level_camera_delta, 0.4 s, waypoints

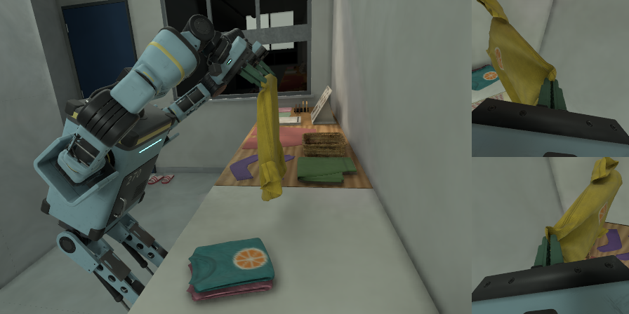R 65 64 843, 76 62 18, -65 71 29, 4. L 121 64 1103, 61 63 -48, 71 -70 -2, 3. Base. Camera 556, -2 31 95, 100 7 0

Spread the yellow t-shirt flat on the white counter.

R521462495500500498499 L520462495499500498497 B500500500
